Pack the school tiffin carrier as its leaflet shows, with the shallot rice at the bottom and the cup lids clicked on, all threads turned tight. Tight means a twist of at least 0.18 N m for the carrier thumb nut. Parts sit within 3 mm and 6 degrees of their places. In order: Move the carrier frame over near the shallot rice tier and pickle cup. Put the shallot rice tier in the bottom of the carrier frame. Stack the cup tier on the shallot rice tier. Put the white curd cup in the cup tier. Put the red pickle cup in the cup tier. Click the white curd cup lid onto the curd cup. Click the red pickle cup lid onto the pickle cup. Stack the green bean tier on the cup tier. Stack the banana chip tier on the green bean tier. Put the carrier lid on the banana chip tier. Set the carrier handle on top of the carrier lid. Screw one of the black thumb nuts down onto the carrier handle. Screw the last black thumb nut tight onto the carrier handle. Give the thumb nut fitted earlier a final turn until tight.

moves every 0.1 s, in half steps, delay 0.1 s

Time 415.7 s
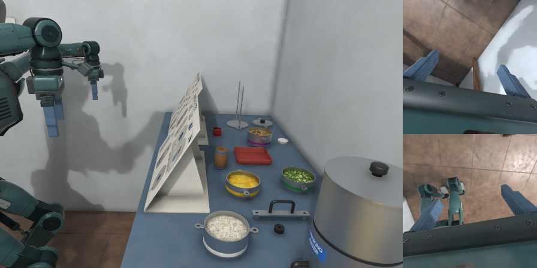C522 R416564409500600500532500405110e369523352 L379587571501600500467500594110e309543597

hold
E510507
E535524
E568546
E595565
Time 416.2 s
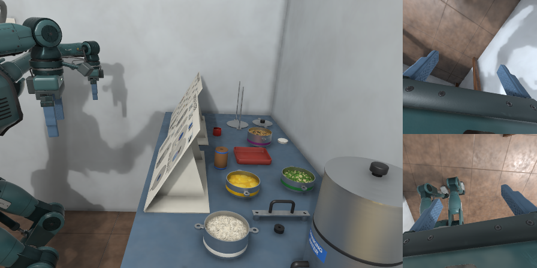C522 R416564409500600500532500405110e369523352 L379587571501600500467500594110e309543597

E604571
E593564
E563543
hold
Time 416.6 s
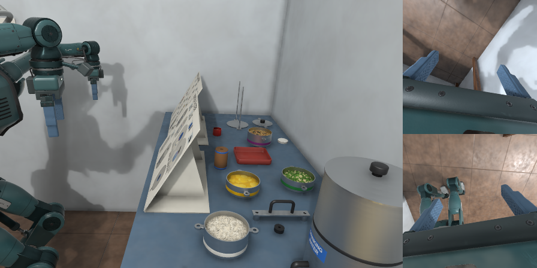C522 R416564409500600500532500405110e369523352 L379587571501600500467500594110e309543597

hold
hold
hold
hold
hold
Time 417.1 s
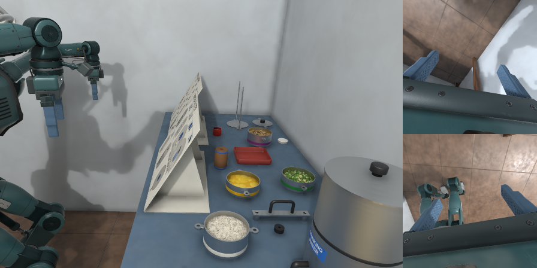C522 R416564409500600500532500405110e369523352 L379587571501600500467500594110e309543597

hold
R500496500 L500496500
R500486500e500486500 L500486500e500486500
R500474500e500474500 L500474500e500472500
R500464500e500464500 L500464500e500464500
R500458500e500460500 L500458500e500460500
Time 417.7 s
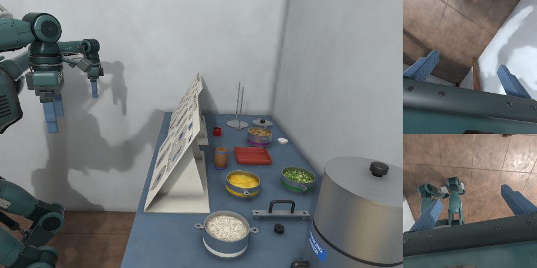C522 R416560409500600500532500405110e369518352 L379583571501600500467500594110e309538597

R500448500e499454502 L500448500e500456500
R500452500e499454502 L500452500e500456500
R500456500e499456502 L500456500e500458500
R500462500e500460500 L500460500e500460500
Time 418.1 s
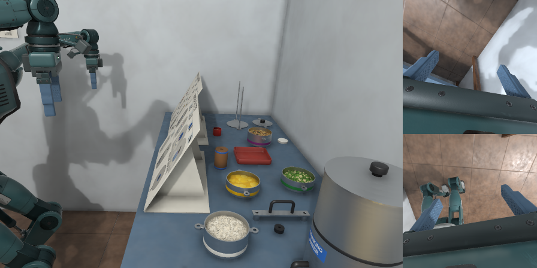C522 R416550409500600500532500405110e369508353 L379572571501600500467500594110e309529597

R500460500e500460500 L500460500e500460500
R500462500e500460500 L500462500e500460500
R500460500e500460500 L500460500e500460500
R500462500e500460500 L500462500e500460500
